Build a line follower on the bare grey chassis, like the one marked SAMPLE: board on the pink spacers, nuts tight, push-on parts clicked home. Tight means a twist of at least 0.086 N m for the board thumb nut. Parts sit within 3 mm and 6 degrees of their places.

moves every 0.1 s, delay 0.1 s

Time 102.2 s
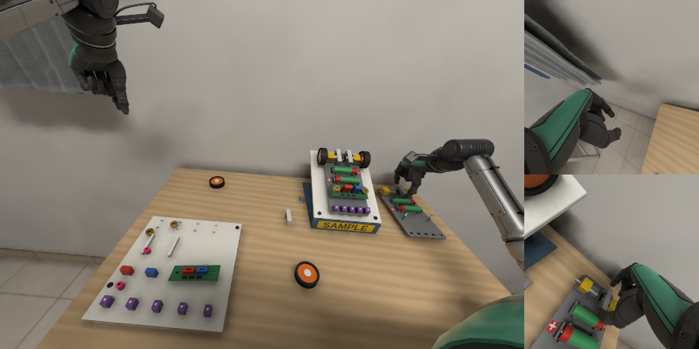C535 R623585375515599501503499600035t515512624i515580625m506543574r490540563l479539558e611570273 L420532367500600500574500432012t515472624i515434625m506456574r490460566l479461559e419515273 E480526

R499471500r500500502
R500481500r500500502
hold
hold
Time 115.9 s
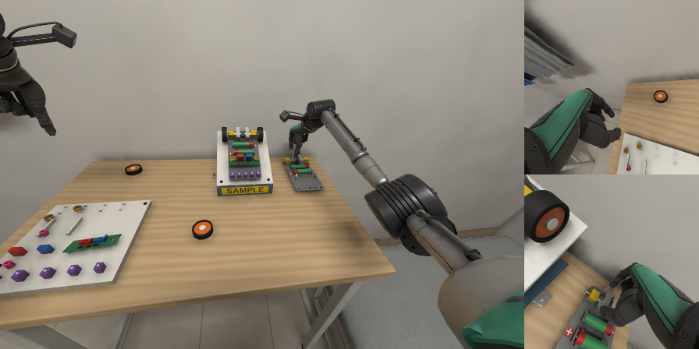C535 R537582418501600501482499598024t517520624i516573625m506545562r490543556l478542551e567554315 L384541354500600500574500432012t515472624i515434625m506456574r490460566l479461559e396524258 E480526

R501503500500501500500
R502505500501502500500
R502507500
R501507500
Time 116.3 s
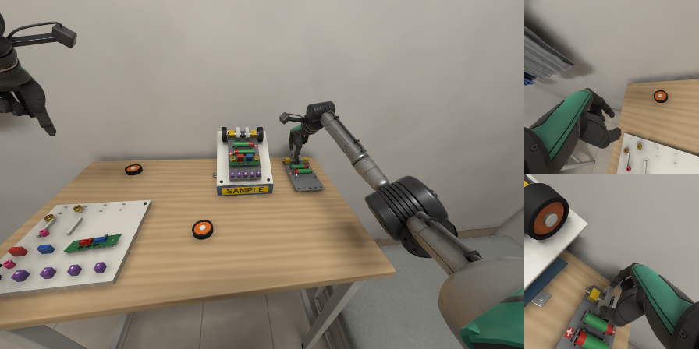C535 R537583418501600502484498599024t517520624i516573625m506545562r490543556l478542551e567555315 L384541354500600500574500432012t515472624i515434625m506456574r490460566l479461559e396524258 E480526

R500507500
R499507499
R499505499
hold
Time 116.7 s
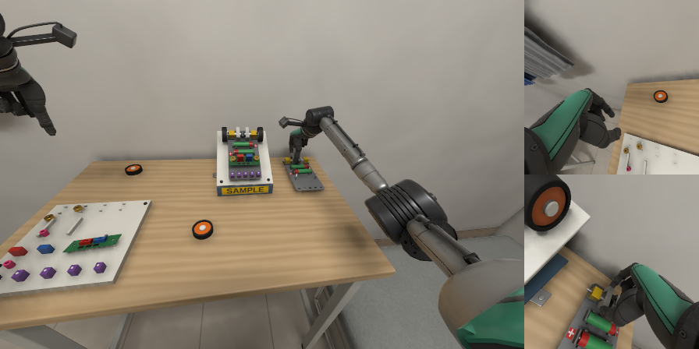C535 R537586418501600502484498599024t517520624i516573625m506545562r490543556l478542551e568556314 L384541354500600500574500432012t515472624i515434625m506456574r490460566l479461559e396524258 E480526

hold
hold
R501500500499500500500
hold
R500503500
